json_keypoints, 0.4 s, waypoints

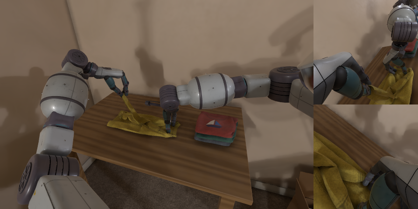R 823 -11 21, -3 2 -100, 85 -53 -4, 44, tips 20 20 153, 30 87 154, 6 82 154. L 907 204 222, 8 -27 -96, -24 93 -28, 0, tips 22 -50 154, 30 -68 156, 6 -63 155. Base. Camera 139 238 551, 85 -23 -48, -29 -96 -5
{"right": {"points": [827.2, -14.1, 141.4, 796.1, 5.9, 22.8, 850.1, -28.1, 20.2], "thumb": [20.0, 20.3, 153.3], "index": [29.6, 86.8, 154.1], "middle": [5.9, 82.3, 154.0]}, "left": {"points": [897.5, 237.3, 337.4, 904.5, 213.7, 219.6, 909.4, 195.2, 225.3], "thumb": [21.6, -49.6, 154.3], "index": [30.5, -67.9, 155.8], "middle": [6.0, -63.0, 155.0]}, "base": [0.0, 0.0, 0.000]}

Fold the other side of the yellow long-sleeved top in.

{"right": {"points": [837.1, -21.5, 139.3, 805.2, -1.0, 20.9, 860.3, -35.8, 18.0], "thumb": [19.6, 20.5, 153.3], "index": [29.6, 88.9, 154.6], "middle": [5.9, 83.3, 154.4]}, "left": {"points": [897.9, 237.2, 337.2, 904.9, 213.6, 219.3, 909.8, 195.1, 225.0], "thumb": [23.2, -68.0, 148.2], "index": [29.4, -54.7, 150.9], "middle": [6.5, -56.7, 151.7]}, "base": [0.0, 0.1, 0.000]}
